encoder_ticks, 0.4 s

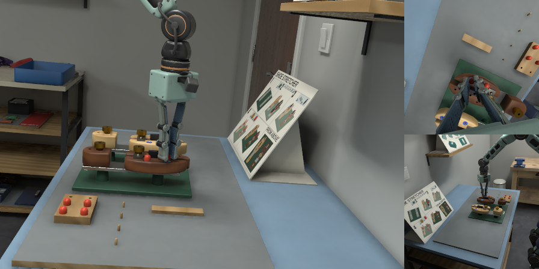R joints -14 46 -19 92 19 46 36, 573 5 917, 0 0 -100, -76 -65 0, 13. Torso joints 413. Base. Camera 546 -1031 1229, 9 96 -25, 99 -7 10
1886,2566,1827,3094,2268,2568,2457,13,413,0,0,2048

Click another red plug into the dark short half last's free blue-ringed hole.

1887,2571,1829,3094,2269,2563,2457,0,413,0,0,2048
